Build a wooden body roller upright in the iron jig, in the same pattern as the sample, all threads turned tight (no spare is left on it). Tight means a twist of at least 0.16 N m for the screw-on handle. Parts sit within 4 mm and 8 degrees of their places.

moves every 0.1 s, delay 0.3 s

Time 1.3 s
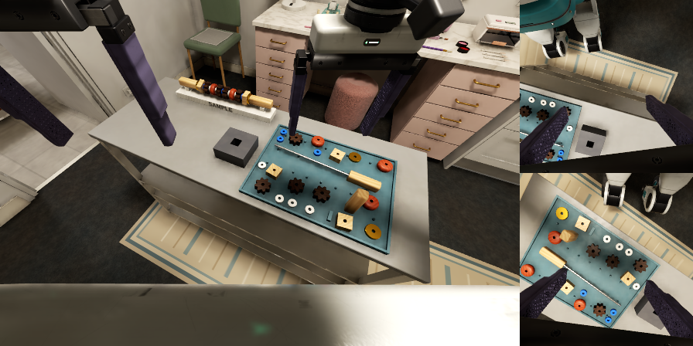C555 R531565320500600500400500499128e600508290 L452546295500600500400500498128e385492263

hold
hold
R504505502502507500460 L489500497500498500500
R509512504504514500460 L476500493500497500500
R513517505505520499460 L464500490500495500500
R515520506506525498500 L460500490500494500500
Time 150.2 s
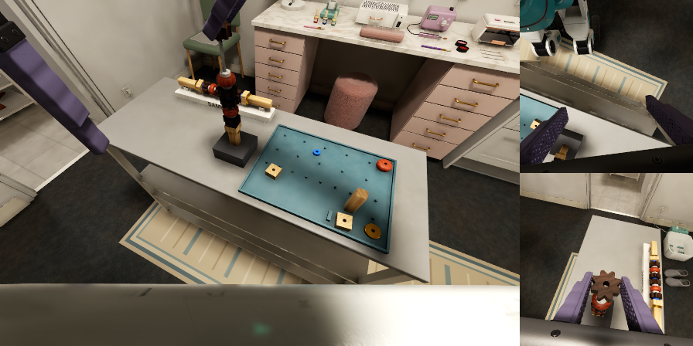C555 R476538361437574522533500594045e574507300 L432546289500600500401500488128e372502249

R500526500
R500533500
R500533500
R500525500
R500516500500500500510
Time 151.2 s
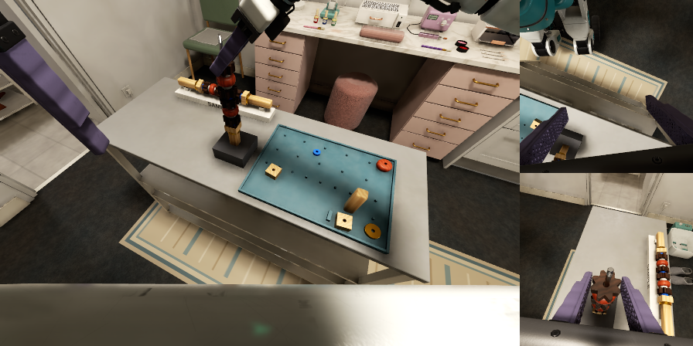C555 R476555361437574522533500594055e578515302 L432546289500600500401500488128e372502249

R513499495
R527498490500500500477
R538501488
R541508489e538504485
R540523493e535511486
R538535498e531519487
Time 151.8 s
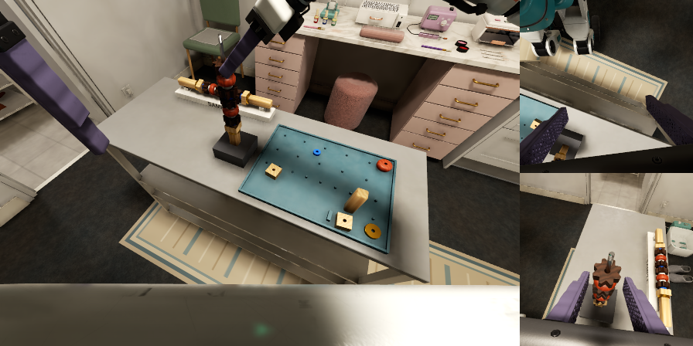C555 R483554359437574523533500594055e584515300 L432546289500600500401500488128e372502249

R537542501e527524488
R537543502e524522487
R537543501
R537542501
R536542501
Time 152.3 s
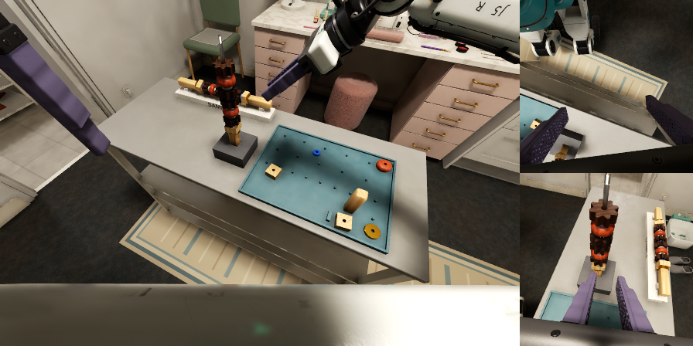C555 R505570357437574522533500594032e602523293 L432546289500600500401500488128e372502249

R536543501
R537543501
R537542501
R536541501
R535540502
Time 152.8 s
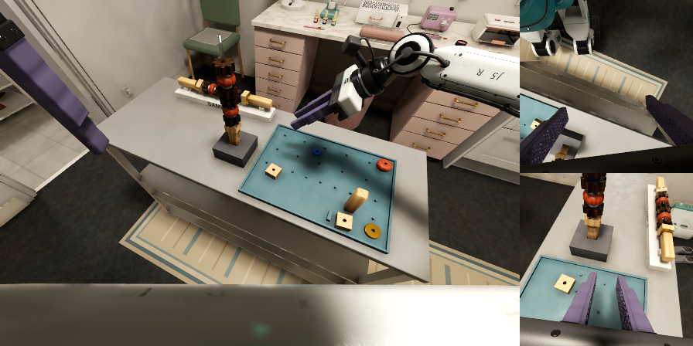C555 R525593358437574522533500594032e613535285 L432546289500600500401500488128e372502249

R529533501
R521524501
R510512501
R503504500
hold
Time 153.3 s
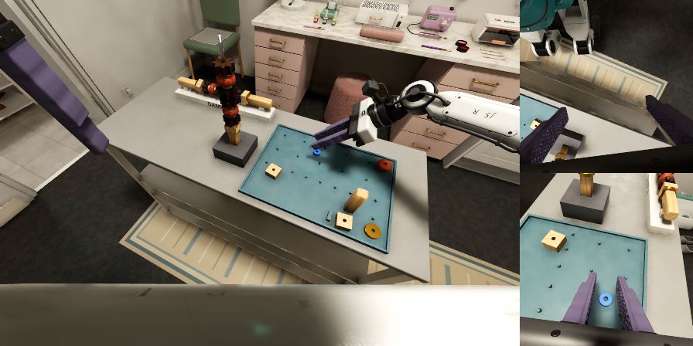C555 R542613359437574522533500594032e618545279 L432546289500600500401500488128e372502249

hold
R500504500
R500508501
R500511501
R499513500
R500514500
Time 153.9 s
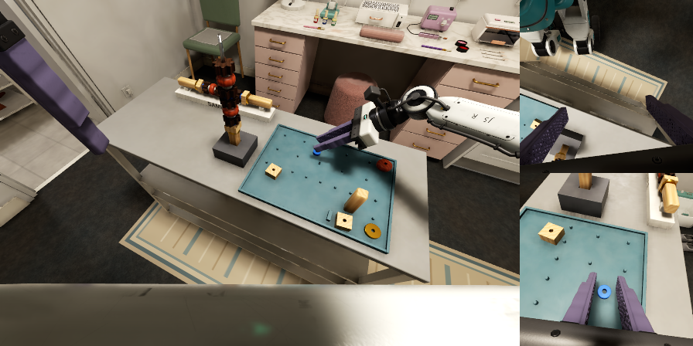C555 R544616359437574522533500594032e618547279 L432546289500600500401500488128e372502249

R500512500
R500507500
hold
hold
R500500500500500500467
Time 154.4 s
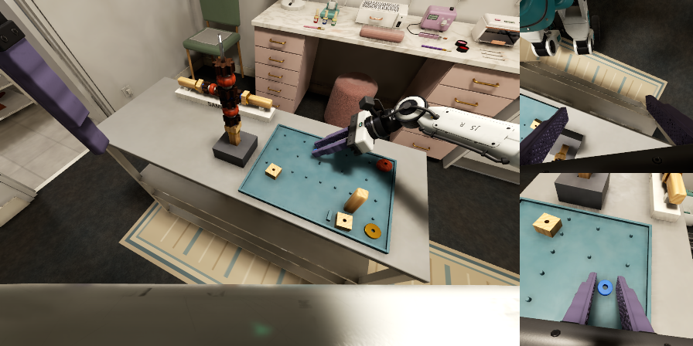C555 R544623359437574522533500594032e617550279 L432546289500600500401500488128e372502249

hold
hold
hold
hold
hold
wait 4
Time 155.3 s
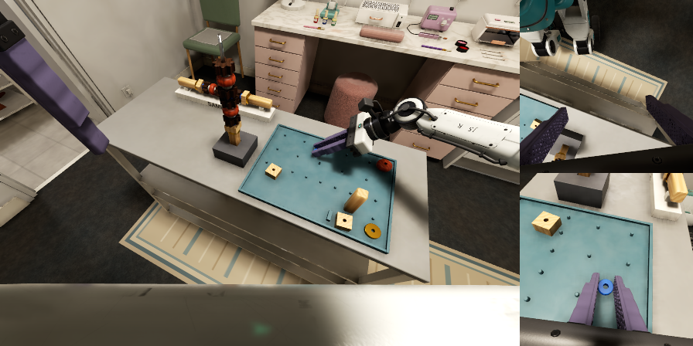C555 R544623359437574522533500594023e616550279 L432546289500600500401500488128e372502249

R500487500e502490501
R499473500
R492461500
R484457499
R477454500
R473455500
R471456500
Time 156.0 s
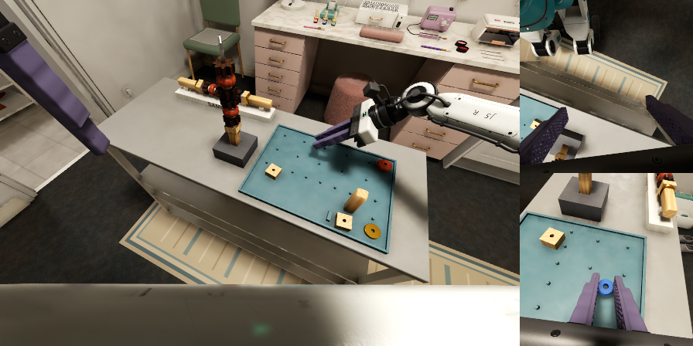C555 R542611359437574523533500594023e618545279 L432546289500600500401500488128e372502249

R471456500
R471456500
R471456500e488477511
R471456500
R472456500
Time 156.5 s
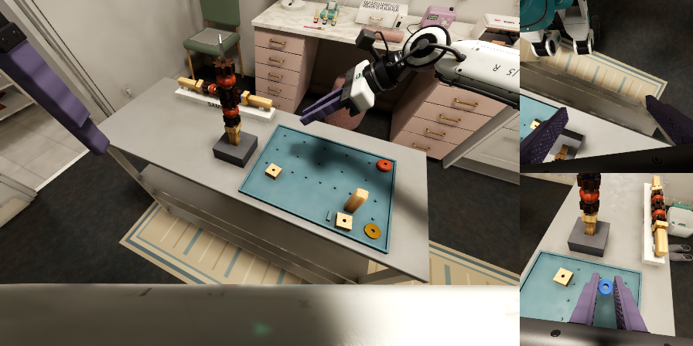C555 R527586359437574522533500594023e615535283 L432546289500600500401500488128e372502249

R472456500
R471455501
R471456501
R471456500
R472456500
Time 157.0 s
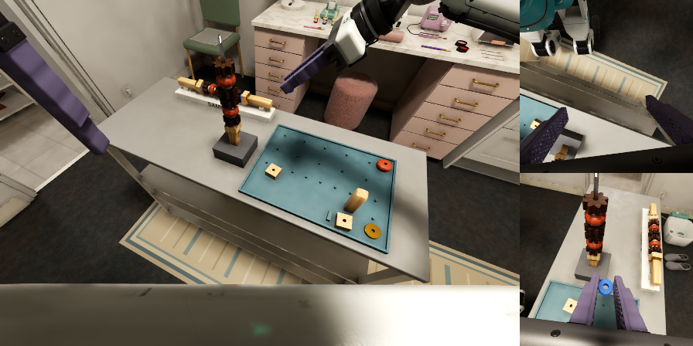C555 R512562359437574522533500594023e607523290 L432546289500600500401500488128e372502249

R471458500
R468464502e470477507
R466473503
R466485504
R467495506
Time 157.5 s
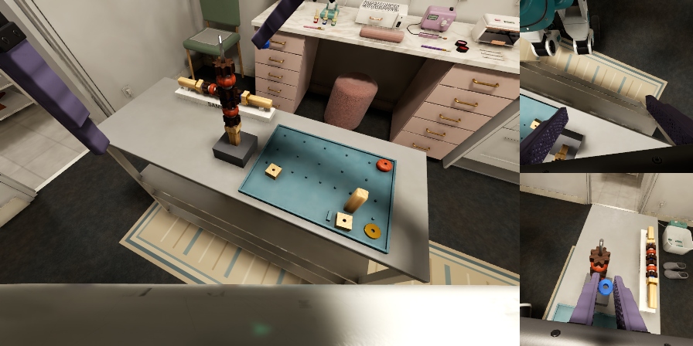C555 R496539359437574522533500594023e593511295 L432546289500600500401500488128e372502249

R471502506
R476505505
R486504503
hold
hold
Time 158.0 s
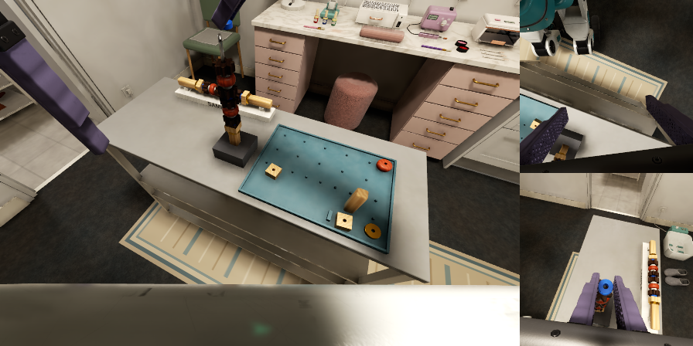C555 R478534361437575522533500594023e577505299 L432546289500600500401500488128e373502249

hold
hold
R500501500
R500503500
R499504501
R499505501
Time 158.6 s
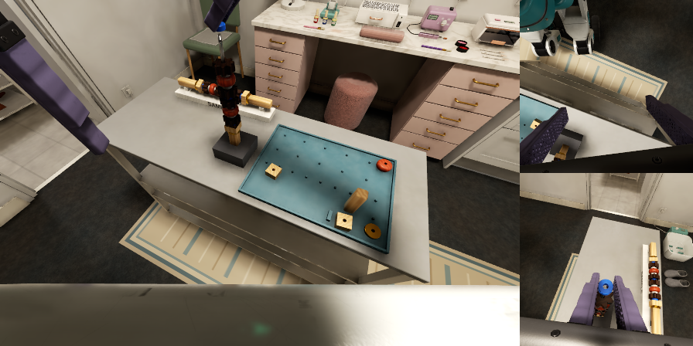C555 R476535361437574522533500594023e574506300 L432546289500600500401500488128e372502249

R499505500
R500505500
R500505500
hold
hold
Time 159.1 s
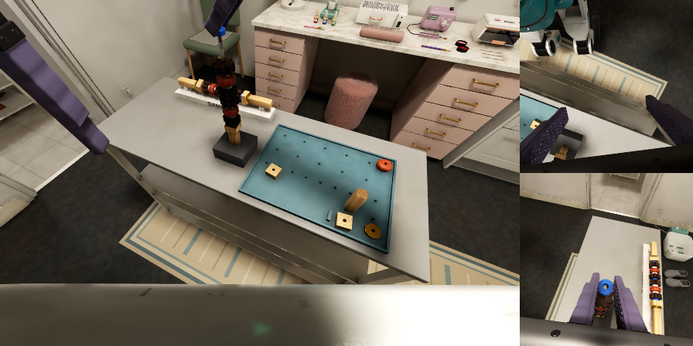C555 R476537361437574522533500594023e574507300 L432546289500600500401500488128e372502249

hold
R500509500
R500519500
R500524500
R500522500
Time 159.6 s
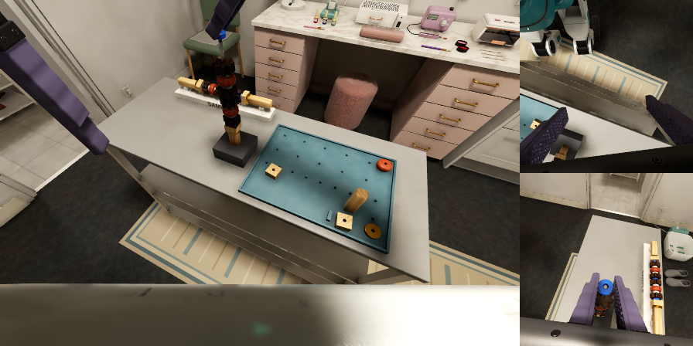C555 R476538362437574522533500594023e574507300 L432546289500600500401500488128e372502249

R500517500
R500511500500500500511
hold
hold
hold
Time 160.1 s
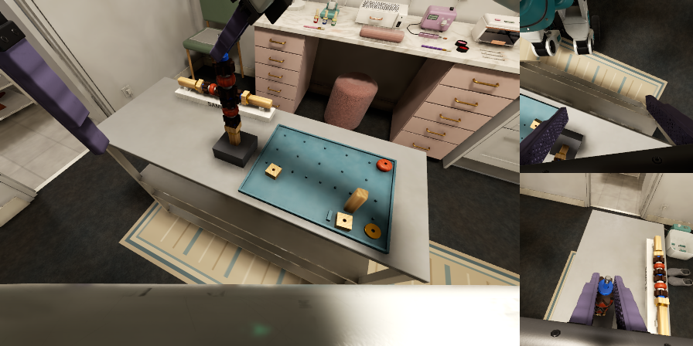C555 R476549362437574522533500594023e577512301 L432546289500600500401500488128e372502249

hold
hold
R513499495
R527499490500500500508
R536504487
R536513484500501500500e539503485
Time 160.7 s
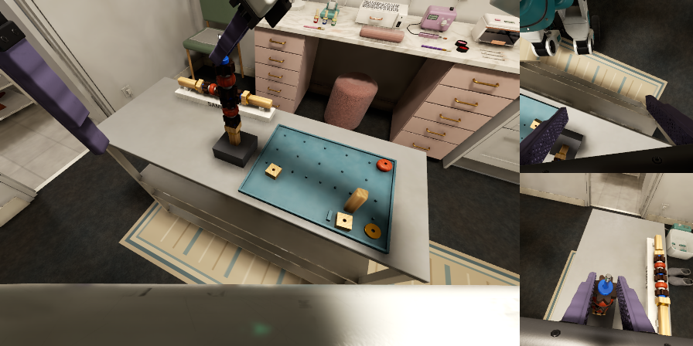C555 R476550361437574522533500594034e577513301 L432546289500600500401500488128e372502249

R527530484500504500500
R518545485499505500500
R513553485499506499500
R512553486499506500500
R512553485500506500500
